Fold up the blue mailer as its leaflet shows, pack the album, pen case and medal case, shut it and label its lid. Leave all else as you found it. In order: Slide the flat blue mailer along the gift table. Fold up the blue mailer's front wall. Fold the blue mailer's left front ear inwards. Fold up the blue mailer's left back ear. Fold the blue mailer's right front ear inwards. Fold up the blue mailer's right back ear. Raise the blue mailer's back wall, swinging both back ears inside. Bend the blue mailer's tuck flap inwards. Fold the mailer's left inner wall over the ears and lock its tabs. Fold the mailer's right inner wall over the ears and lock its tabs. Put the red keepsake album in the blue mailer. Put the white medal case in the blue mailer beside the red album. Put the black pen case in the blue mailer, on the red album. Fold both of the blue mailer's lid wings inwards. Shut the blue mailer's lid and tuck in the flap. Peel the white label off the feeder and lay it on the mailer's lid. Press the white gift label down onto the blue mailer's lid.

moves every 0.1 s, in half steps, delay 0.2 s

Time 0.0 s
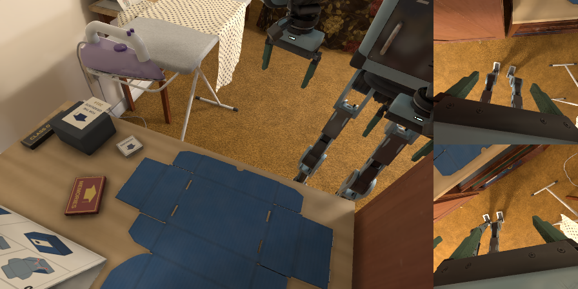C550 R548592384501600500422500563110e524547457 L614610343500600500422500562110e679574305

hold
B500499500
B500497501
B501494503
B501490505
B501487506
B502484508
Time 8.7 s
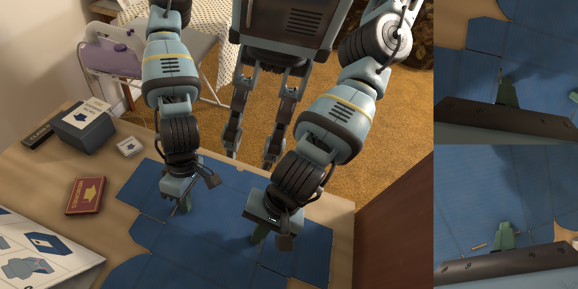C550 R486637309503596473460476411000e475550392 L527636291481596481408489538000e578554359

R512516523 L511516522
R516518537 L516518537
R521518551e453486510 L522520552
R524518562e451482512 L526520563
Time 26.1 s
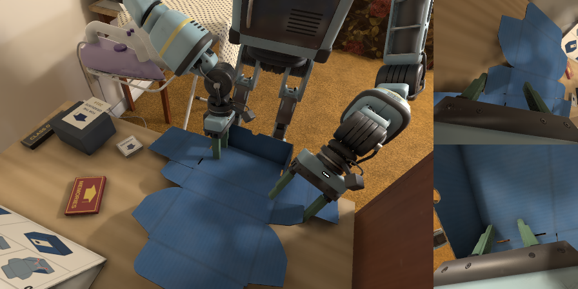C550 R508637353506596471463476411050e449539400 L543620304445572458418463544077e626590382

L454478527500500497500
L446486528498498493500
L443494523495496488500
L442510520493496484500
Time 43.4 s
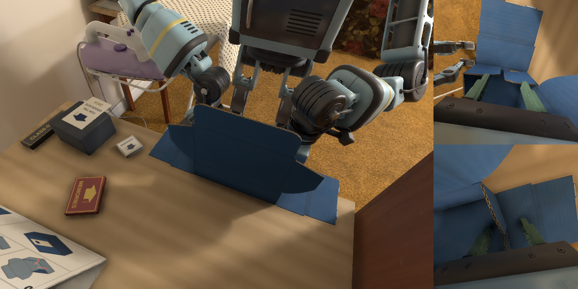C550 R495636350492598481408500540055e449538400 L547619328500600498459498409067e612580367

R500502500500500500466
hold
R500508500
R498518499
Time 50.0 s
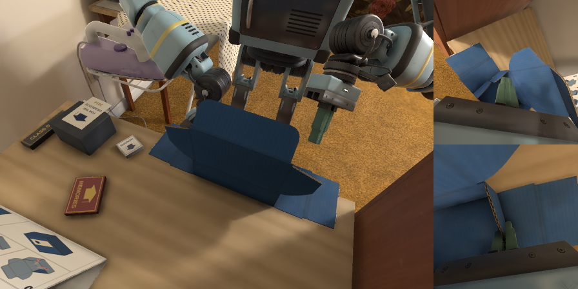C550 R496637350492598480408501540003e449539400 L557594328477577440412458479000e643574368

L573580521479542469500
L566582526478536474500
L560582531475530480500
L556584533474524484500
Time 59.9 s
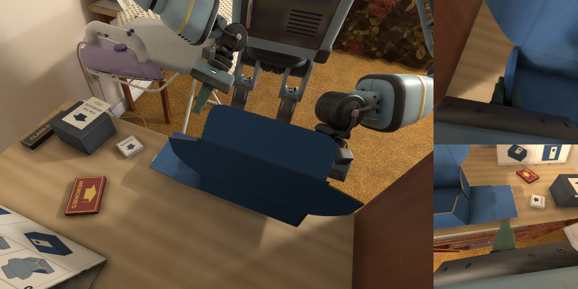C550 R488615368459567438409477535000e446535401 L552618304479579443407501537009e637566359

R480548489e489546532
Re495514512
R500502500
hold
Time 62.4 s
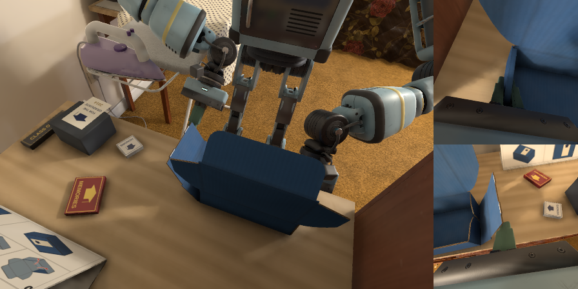C550 R487615352467568434407491537000e440542409 L552632304481580443406503535009e632571362

R543482470500498469500e497496500
R540498473502498466537e491502508
R531508471504498464500e490508512 L502516501495504496500
R528514469502498466531e491510514
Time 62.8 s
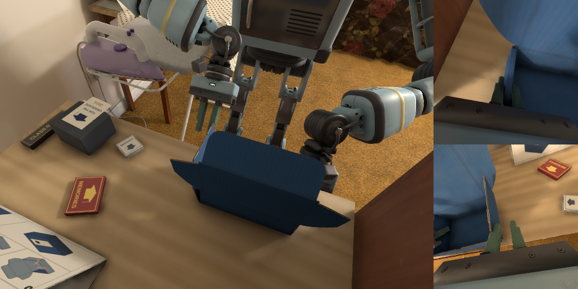C550 R497610347482573434407510536028e439540408 L552632304482580443406504535009e633571362

R528512476502496473500e498508506
hold
hold
hold
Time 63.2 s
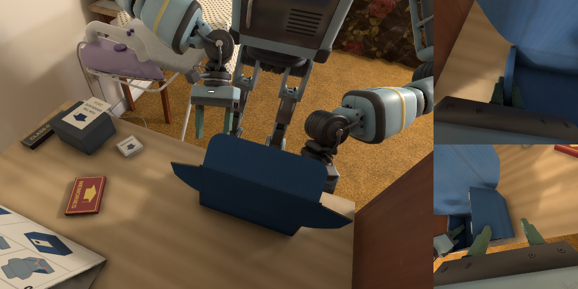C550 R501612343497575434410527535064e438542410 L552632304482580443406504535010e633571362

hold
hold
hold
R497508472498496493500
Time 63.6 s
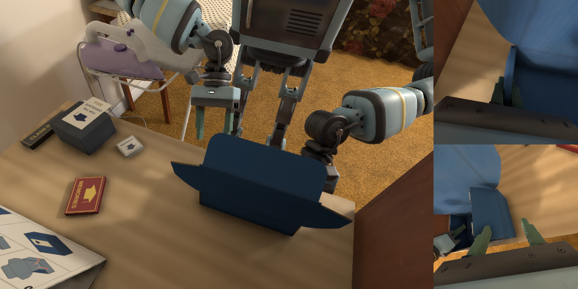C550 R501612343498576435411528535065e438541410 L552632304482580443407504535010e633571362

R495514447494492485507
R494520438494492482500
R496522439493494484510e508510496
R502522444495496488500e517510486
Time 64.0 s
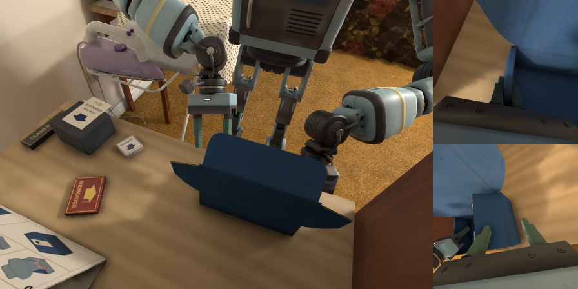C550 R501613336506574433412535531071e438542411 L552632304482580443407504535010e633571362

R507522451
R510524456502500501500
R506524461502500510490
R499526473506500521500
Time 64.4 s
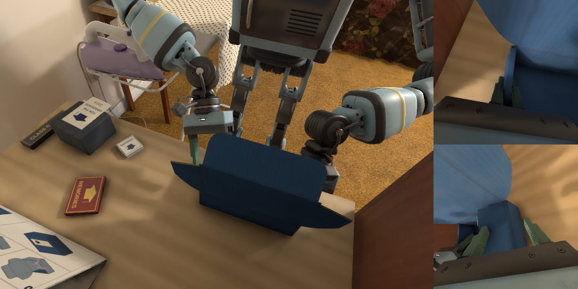C550 R502618325513571431414542528076e441545409 L552632304482580443407504536010e633571362

R493526486510502532481
R491526495512502536500
R492526501512500533492e545490467
R489530504512500533500e545494470
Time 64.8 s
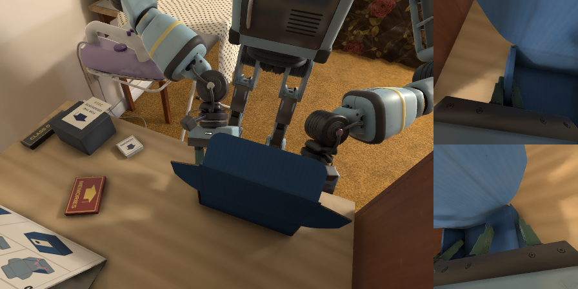C550 R502623320501576435408526529055e449545402 L552632304482580443407504536010e633571362

R486532504512502533491e546502476
R486534504510502529500e539510481
R486526501506500521491e529508487
R485516503504500511500
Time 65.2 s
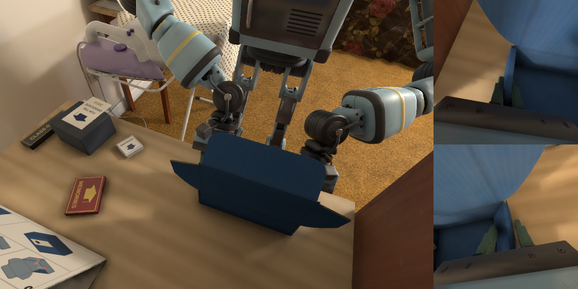C550 R500629321482579441405501531039e458544396 L552632304481580443407504536010e632571362

R482506503502502501485
R482502503498502493500
R480500502496502489490
R487500500498502493490
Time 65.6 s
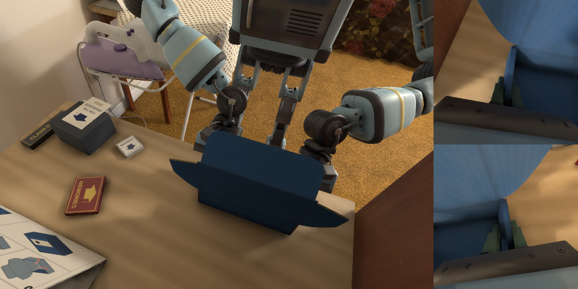C550 R499631322480579442405497530022e461545395 L551632304481580443407504536010e632571362

R488500498500502500491
R491500498500502503493
R493500496500500503494
R493500496500500503494
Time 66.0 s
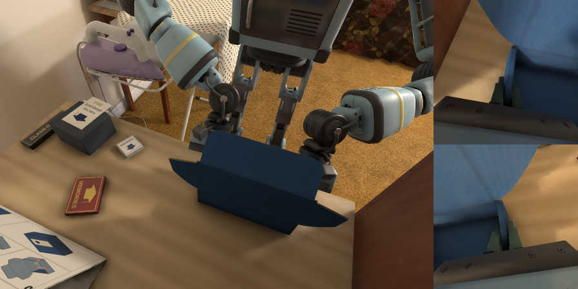C550 R498631322483579441405503530012e457545397 L551632305481580443407504536010e632571362

R494500495500500500495
hold
R495500496
hold
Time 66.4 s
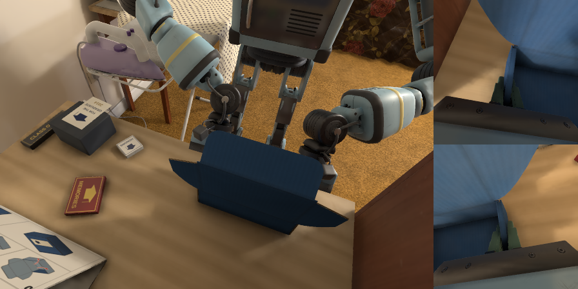C550 R498631322482579441405501532010e458545396 L551632305481580443407504536010e632571362

hold
R494516498500498500504
R494532498500498503500
R494542498
R496544499
R496536499
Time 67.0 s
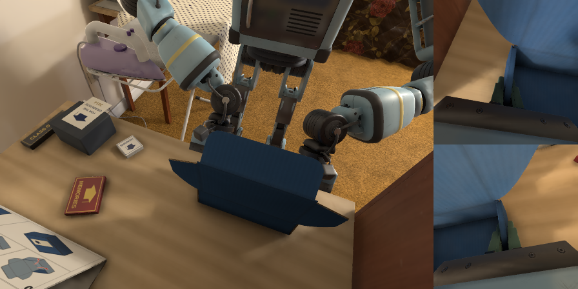C550 R497631322480578441405500532010e459546396 L551632305481580443407504536010e632571362

hold
R494532498
hold
hold
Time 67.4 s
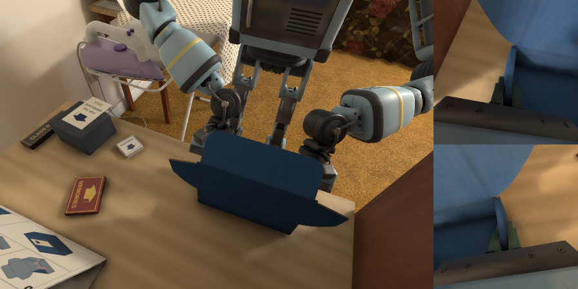C550 R497633322481580443405500532010e460547396 L551632305481580443407504536010e632571362

R495522496496496502521
R495512496e500502500
R497502495
R497494495
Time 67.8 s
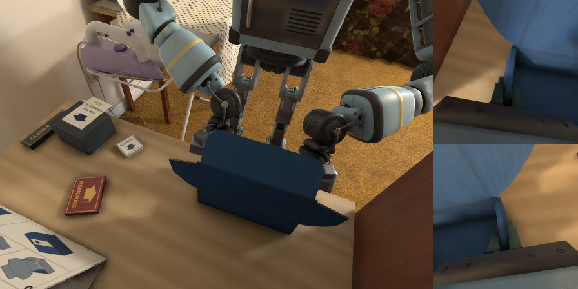C550 R498634322481580444405500532019e460547396 L551632305481580443407504536010e632571362

R498494496
R500490497
R505458509 L506512499497502497500
R505420522498500499500e462448505 L503510500
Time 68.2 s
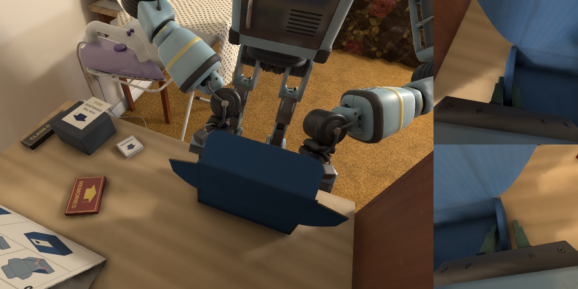C550 R497633322481580443405499531031e459546396 L551632305481580443407504536010e632571362

R495408537500500497500e450436513 L502506501498500499500
R482420550502500494500e440442526 L497504503500500500500
R460434558503500490500e428450544 L486502507
R445450566505500488500e418458562 L474504515498504499500
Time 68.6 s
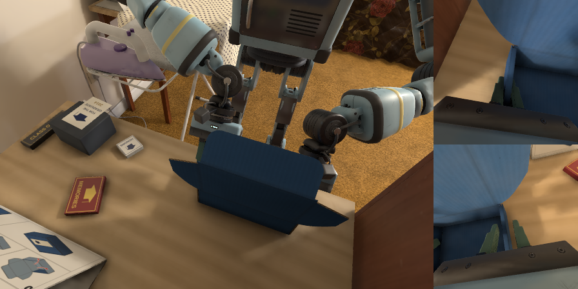C550 R497619327482579441405500531031e452537397 L551632305481580443407503536010e632571362

R437454570506500487500e416460573 L465502520
R437456570506498487500e421462580 L462504524500504497500
R436456569506498487500e425464591 L458506525
R442458564506500487500e438468591 L457504524497504497500
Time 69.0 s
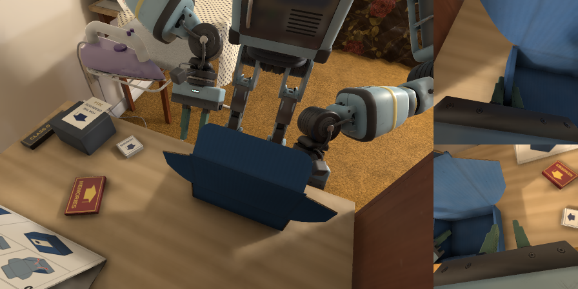C550 R487606340488581443405507531031e435527409 L546631307480580443407503537009e629572362

R464474540e464480559 L453504526
R487494515503500497500 L456506526498504499500
L460506524
L461504522500504497500
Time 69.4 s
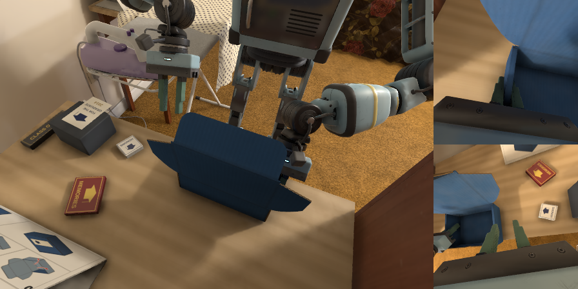C550 R475596352495584445406514531031e422520427 L536631313478580444408503539009e622574363

R500504500 L461504522e465502502
L468504517497502497520e470500501
L481504510
hold
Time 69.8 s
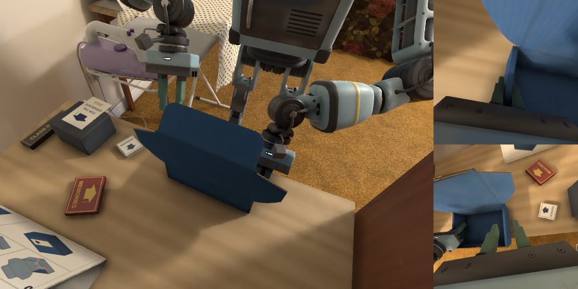C550 R475597352495584446406514530031e422520427 L528631317477580445409502542010e615575363

hold
hold
L501504498
hold
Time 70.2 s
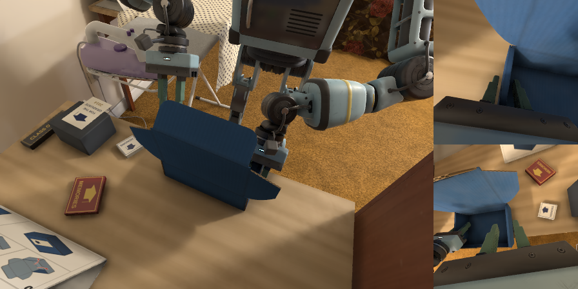C550 R475597352495584446406514530031e422520427 L525632319477580445409504542030e613575363

hold
R458516488503482505540 L505468512
R417532478507466511540 L514432524
R398536476507462511540e485482531 L524418525503502505500
R398536479506464508540 L535430524512504510500
R402534471505472507532e495504512 L555458515529506519500e587474492
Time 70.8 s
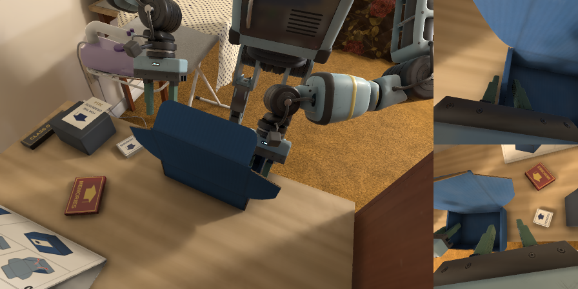C550 R467600350498585447402510519053e420520430 L527625321477580444409504542030e616574362

R405536461503478505500e502516494 L575482510542510524500e612470499
R415540448502484504500e510528475 L585502507545514524500e617468509
R423542436502490504500e520542460 L582512511542518522500
R432540428502494504500 L550506505527512514500
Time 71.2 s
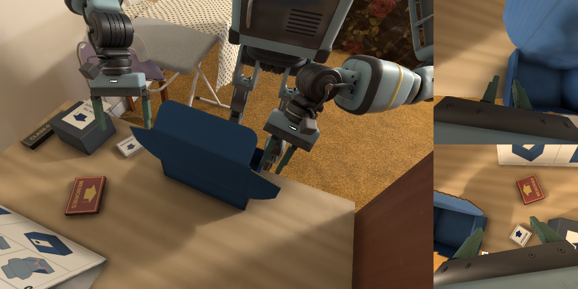C550 R445608344505587451400505498100e419519433 L538614325465585461412485546030e633569361

R437542425502496504500 L520502501
R448538431502496504500
R460532441
R468526445
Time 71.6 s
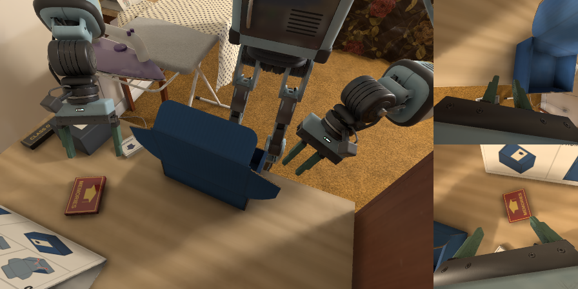C550 R430617329505588452400502492100e426529422 L549616327453587482419466548030e647565363

R479520462502500501500
R493512484
hold
hold
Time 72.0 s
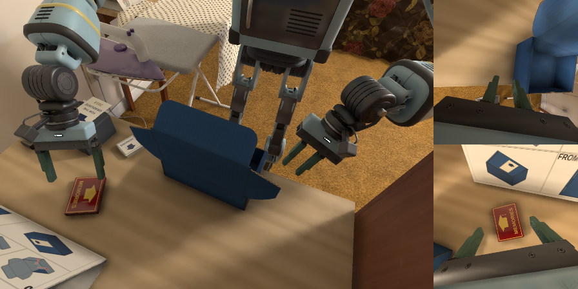C550 R422622318505588453400501492100e436540412 L549616327454587482419466548030e647565363

hold
R500500500
hold
R500500500 L500500500
R500500500
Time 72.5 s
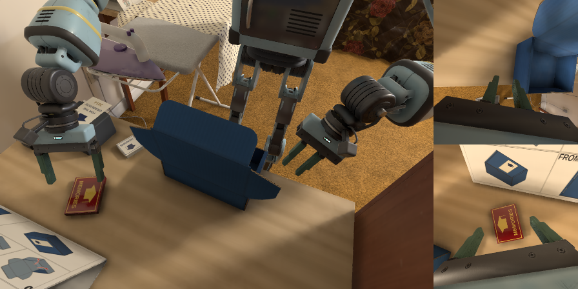C550 R422623318504588453400500492100e437541411 L549616327454587482419466548030e647565363

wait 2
R499520523500498500500
R497538547
R497548554500498500500 L500500500
R497544542500498500500e484510523
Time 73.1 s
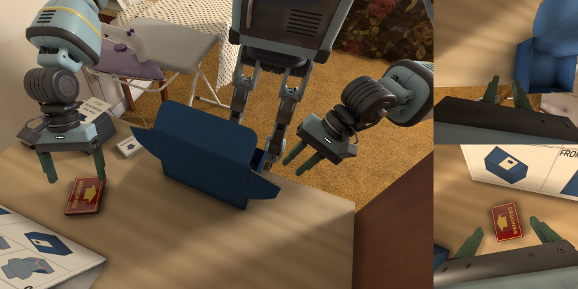C550 R422625321505588453400500491100e436541412 L549616326453587482419466548030e647565363

R501546524
R502540507
R503522500
R497508500
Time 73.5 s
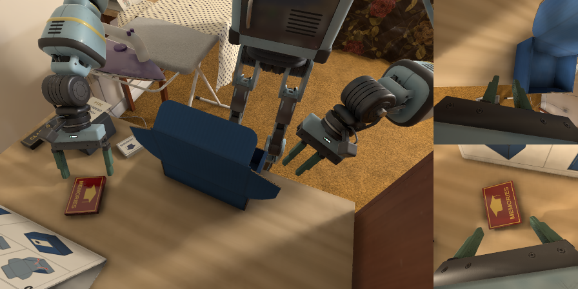C550 R422635328505588453401500490100e432544418 L549616326454587482419466548030e647565363

hold
R502502501500500500471
hold
hold
